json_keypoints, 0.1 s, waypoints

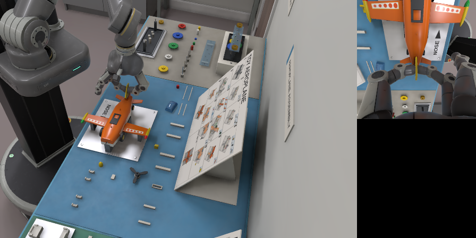R 370 149 98, -2 -1 -100, -90 -44 2, 0, tips 0 -12 157, 30 94 176, 0 9 159, -30 94 176. Base. Camera 1006 -385 887, -40 53 -75, 75 66 7
{"arm": {"points": [372.2, 150.4, 217.7, 378.8, 153.8, 97.5, 360.8, 145.0, 98.0], "thumb": [0.0, -12.5, 156.7], "index": [30.3, 94.4, 176.3], "middle": [0.0, 8.6, 158.9], "ring": [-30.3, 94.3, 176.2]}, "base": [0.0, 0.0, 0.000]}

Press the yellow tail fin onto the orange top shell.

{"arm": {"points": [374.2, 151.4, 223.0, 379.3, 154.5, 102.7, 360.6, 145.2, 103.5], "thumb": [0.0, -3.5, 150.6], "index": [30.3, 94.9, 176.5], "middle": [0.0, -8.0, 148.4], "ring": [-30.3, 93.9, 176.4]}, "base": [-0.1, 0.0, 0.000]}
